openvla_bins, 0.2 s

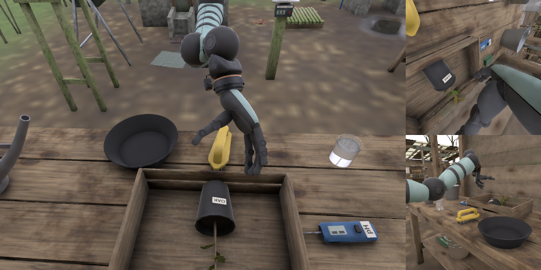R 43 46 509, -44 88 -17, 87 47 17, 96, tips 15 -20 119, 27 114 120, 5 114 121, -17 114 117, -41 109 98. Base. Camera 624, -4 -70 -72

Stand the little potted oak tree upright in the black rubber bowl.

128 138 138 128 128 128 255 128 128 128 128 128 128 128 128 128 128 128 128 128 128 128 128 128 128
